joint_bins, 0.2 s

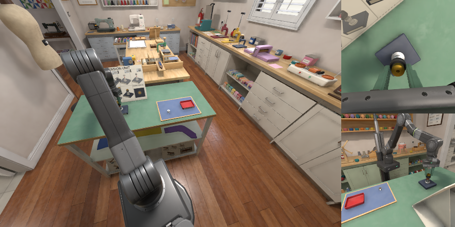R joints -6 53 58 0 68 -130, 695 4 105, -1 1 -100, -70 -72 0, 34. Torso joints 452. Base. Camera -96 -38 675, 61 -33 -72, -47 -88 0

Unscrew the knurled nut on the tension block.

128 128 129 128 127 211 78 128 128 128 128
